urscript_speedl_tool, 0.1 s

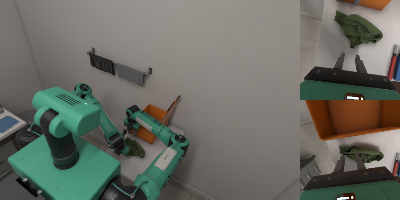R -30 963 842, 0 100 0, 88 0 -48, 34. L -73 994 698, 15 94 29, 88 1 -48, 35. Base. Camera 1063, 6 61 79, 99 -10 0

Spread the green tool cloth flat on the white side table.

speedl(in_tool([0.007, -0.042, 0.047, -0.02, -0.01, 0.42]), a=5) # right
rq_move(177) # right
speedl(in_tool([0.046, -0.004, 0.036, -0.03, 0.04, -0.01]), a=5) # left
rq_move(174) # left
set_base([0.000, 0.000, 0.00])
